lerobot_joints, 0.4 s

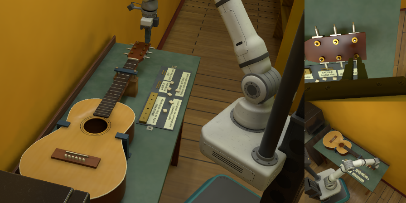R joints 5 36 85 0 59 -32, 658 -51 139, 0 0 -100, 46 -89 0, 8. Torso joints 428. Base. Camera -342 1083 940, 51 -61 -61, -74 -67 5
{"j1.pos": 4.9, "j2.pos": 35.5, "j3.pos": 85.1, "j4.pos": 0.0, "j5.pos": 59.4, "j6.pos": -32.4, "grip.pos": 7, "t1.pos": 428.4, "forward.pos": 0.0, "left.pos": 0.0, "turn_left.pos": 0.0}

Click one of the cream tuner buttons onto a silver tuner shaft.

{"j1.pos": 4.1, "j2.pos": 25.4, "j3.pos": 102.6, "j4.pos": 0.0, "j5.pos": 52.0, "j6.pos": -28.2, "grip.pos": 26, "t1.pos": 428.8, "forward.pos": -0.1, "left.pos": 0.0, "turn_left.pos": 0.0}
